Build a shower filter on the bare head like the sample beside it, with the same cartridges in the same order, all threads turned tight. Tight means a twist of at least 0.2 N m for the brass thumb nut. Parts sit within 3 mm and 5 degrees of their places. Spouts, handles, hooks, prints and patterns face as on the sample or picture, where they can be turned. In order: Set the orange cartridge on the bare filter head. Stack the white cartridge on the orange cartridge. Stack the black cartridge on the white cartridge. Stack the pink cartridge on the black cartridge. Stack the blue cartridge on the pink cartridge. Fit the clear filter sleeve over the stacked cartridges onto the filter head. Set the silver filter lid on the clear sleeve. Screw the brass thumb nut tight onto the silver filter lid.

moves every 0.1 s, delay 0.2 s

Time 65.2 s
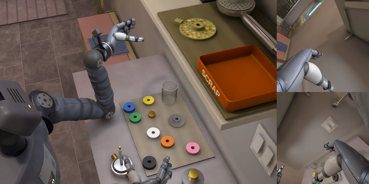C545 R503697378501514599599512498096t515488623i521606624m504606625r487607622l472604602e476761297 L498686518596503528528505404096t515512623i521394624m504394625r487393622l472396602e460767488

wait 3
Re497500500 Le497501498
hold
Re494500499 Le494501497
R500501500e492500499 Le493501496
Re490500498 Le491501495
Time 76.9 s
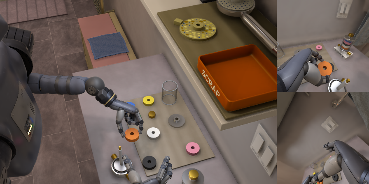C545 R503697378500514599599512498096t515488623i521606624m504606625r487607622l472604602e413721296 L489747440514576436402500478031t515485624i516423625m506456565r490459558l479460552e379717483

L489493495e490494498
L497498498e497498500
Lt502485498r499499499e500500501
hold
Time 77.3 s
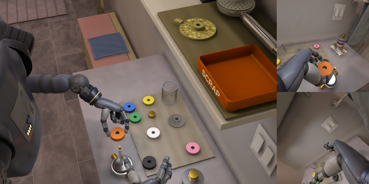C545 R503697378500514599599512498096t515488623i521606624m504606625r487607622l472604602e413721296 L478740436514575436402500478031t515485624i516423625m506455563r490458557l478458551e369714479

hold
L501500494
L504500487
L506500480
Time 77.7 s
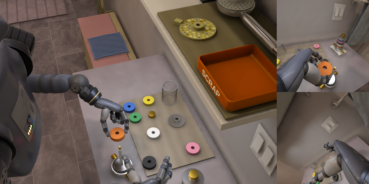C545 R503697378500514599599512498096t515488623i521606624m504606625r487607622l472604602e413721296 L478740436514575436402500479031t515485624i516423625m506455563r490458556l478458551e369714480

L507500475
L505503479
L503508487
L501512495
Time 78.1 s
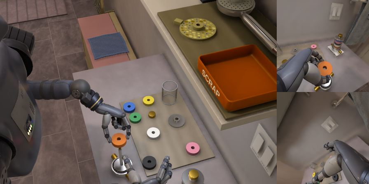C545 R503697378500514599599512498096t515488623i521606624m504606625r487607622l472604602e413721296 L480740428514575436402500479031t515485624i516423625m506455563r490458556l478458551e372718472

L500513499
L499516500
L499519500
L500524500
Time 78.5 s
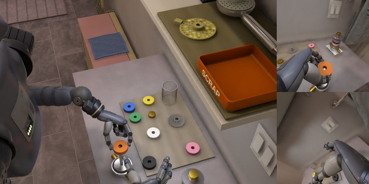C545 R503697378500514599599512498096t515488623i521606624m504606625r487607622l472604602e413721296 L481745425514575436402500479031t515485624i516423625m506455563r490458556l478458551e372720469

L501527500
L501530500
L501531499
L501528499
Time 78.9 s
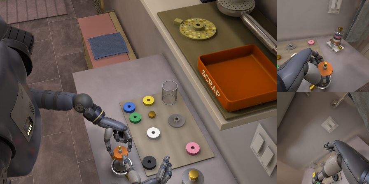C545 R503697378500514599599512498096t515488623i521606624m504606625r487607622l472604602e413721296 L480755425514575436402500479031t515486624i516423625m506455563r490458556l478458551e372719470

L500526500
L500520500
L501514500
L500507500
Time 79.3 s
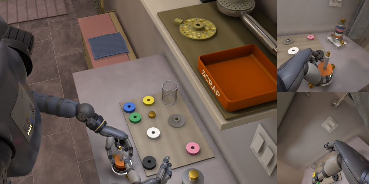C545 R503697378500514599599512498096t515488623i521606624m504606625r487607622l472604602e413721296 L480768425514575436402500479031t515486624i516423625m506455563r490458556l478458551e373720471

hold
hold
L500503499501499501500t499485498i500512498r500499500
Lt500493499i500505499
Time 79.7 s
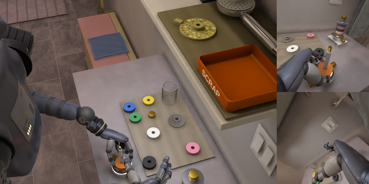C545 R503697378500514599599512498096t515488623i521606624m504606625r487607622l472604602e413721296 L481771425515575435402501479032t516486624i516423625m506455563r490458556l478458551e374720471

Lt500501500i500499500r500501500
L500503500t500502500i500498500r500501500
L499500503500501501500t500503500i500497500
L498496507t499504500i500496500
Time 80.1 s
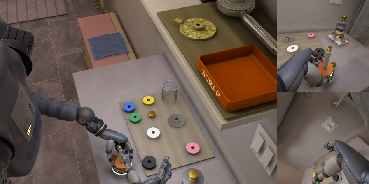C545 R503697378500514599599512498096t515488623i521606624m504606625r487607622l472604602e413721296 L481771425515576436403501478033t517487624i516423625m506455563r490457556l478458551e374720470

L497494511500500500500t499508500i500491500m500501504r500501502l500501501
L497492514500498500500t499507500i500490500m500502507r500501506l501502505
L498489522500497500500i499493500m500502507r500501506l500501504
L502488530500496500500t499502500m500500506r500501503l500500504
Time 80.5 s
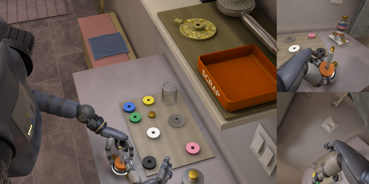C545 R503697378500514599599512498096t515488623i521606624m504606625r487607622l472604602e413721296 L480771427514576436402500479039t516491624i516419625m506455563r490458556l478458551e373719473

L514493535500496500500m500499504r500500502l501501504
L525499536500496500500m500499503r500500502
L531502535501495500500r500499503l501501503
L533503535501495500500m500500501r500500502
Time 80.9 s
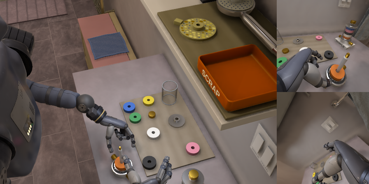C545 R503697378500514599599512498096t515488623i521606624m504606625r487607622l472604602e413721296 L482766440518576437404500473049t515497624i515410625m506457572r490460562l478460556e373716480

L532504534501495500500r500500502
L532503533501495500500
L530503532500495500500
L527503529500496500500
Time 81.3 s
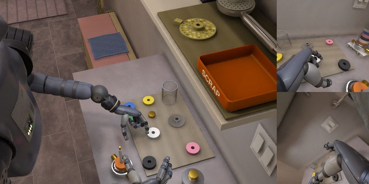C545 R503697378500514599599512498096t515488623i521606624m504606625r487607622l472604602e413721296 L497767455522576439406500466049t515497624i515410625m506456574r490460565l479461559e385717487

L520502522501497500500
L513501514501498500500
L505501506
L501500501
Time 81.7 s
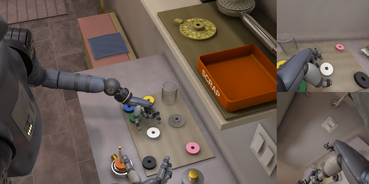C545 R503697378500514599599512498096t515488623i521606624m504606625r487607622l472604602e413721296 L509769468525576441408500461049t515497624i515410625m506456574r490459566l479461560e395717491

hold
hold
L502505495
L504510491
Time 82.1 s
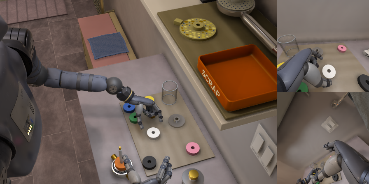C545 R503697378500514599599512498096t515488623i521606624m504606625r487607622l472604602e413721296 L510769469526577441408500460049t515497624i515410625m506456574r490459566l479461560e397718491

L505514490
L504516491
L502516494
L501513499
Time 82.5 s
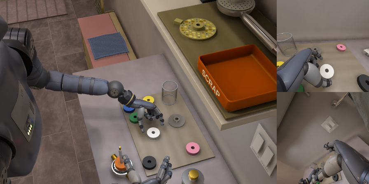C545 R503697378500514599599512498096t515488623i521606624m504606625r487607622l472604602e413721296 L512773466526577441408500460049t515497624i515410625m506456574r490459566l479461560e399719488

L500507500
hold
hold
Lt500496500i500504500
